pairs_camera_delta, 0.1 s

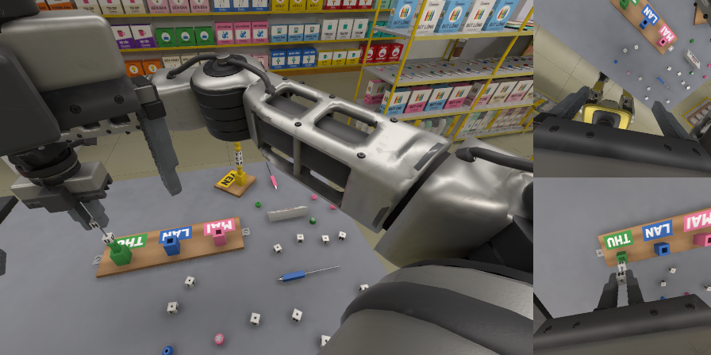R -329 84 435, 0 76 65, 98 -14 17, 15. L -133 26 172, 0 76 65, 77 -41 48, 110. Base. Camera 499, 0 -76 -65

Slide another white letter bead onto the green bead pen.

R: position x=+0 y=+19 z=+16 rotation rx=+0.0 ry=+0.0 rz=+0.1 grip=-15 | L: position x=+0 y=+0 z=+0
